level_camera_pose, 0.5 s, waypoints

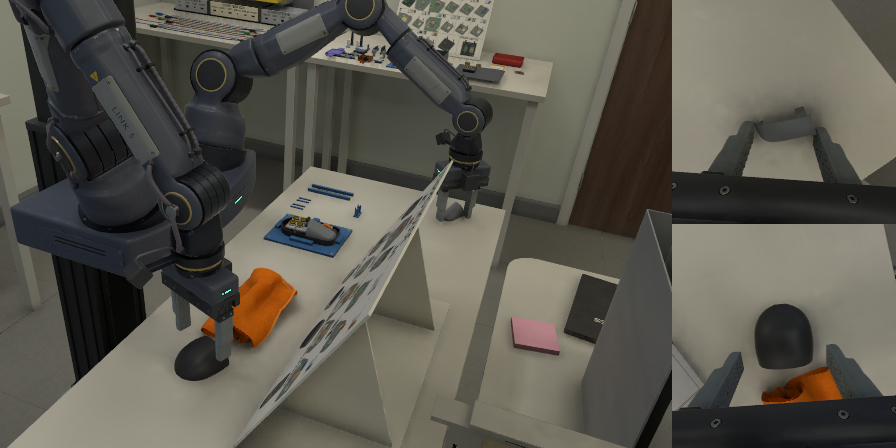R -149 565 651, 1 100 0, -76 0 65, 80. L 305 599 1139, 0 100 0, 95 0 32, 57. Base. Camera 1413, 4 49 87, 100 -7 0
R463641413501600500424500565080 L576650535500600500595500532057 B500500500

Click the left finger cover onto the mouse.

L574641534500600500593500537055
